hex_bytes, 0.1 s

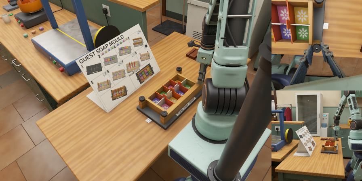R 261 682 741, -2 100 -1, 47 1 88, 27. Base. Camera 774, -7 70 71, 100 10 0

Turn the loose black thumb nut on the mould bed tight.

800800800802815ACDD49800800800
